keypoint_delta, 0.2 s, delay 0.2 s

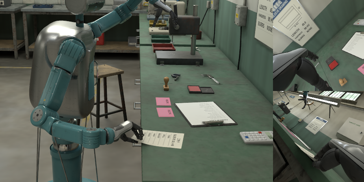R 14 689 1489, 63 67 38, 58 -74 34, 3, tips 15 35 124, 21 52 126, 4 54 125. L 160 324 2185, 0 100 0, -100 0 0, 96, tips 15 12 123, 21 -106 124, 4 -106 125. Camera 705, 0 31 95, 100 -2 0

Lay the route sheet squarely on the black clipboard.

R500497500503497502497504499t500508500i500496499m500493500 L500500500
